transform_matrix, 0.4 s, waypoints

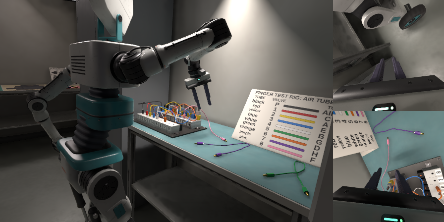R 537 -174 1019, 37 -12 -92, -76 52 -38, 50. L 63 372 513, 49 -19 -85, -77 36 -52, 30. Base. Camera -325 -834 1207, 65 73 -21, 75 -65 5
right matrix: -0.527 -0.765 0.370 0.537 -0.844 0.522 -0.123 -0.174 -0.099 -0.377 -0.921 1.019; gripper: 0.050
left matrix: -0.411 -0.771 0.486 0.063 -0.911 0.364 -0.193 0.372 -0.028 -0.522 -0.852 0.513; gripper: 0.030
base: 0.000 0.000 0.000

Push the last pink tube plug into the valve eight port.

right matrix: -0.375 -0.927 0.005 0.539 -0.908 0.366 -0.201 -0.235 0.185 -0.080 -0.980 0.998
left matrix: -0.411 -0.771 0.487 0.063 -0.911 0.364 -0.192 0.372 -0.029 -0.522 -0.852 0.513
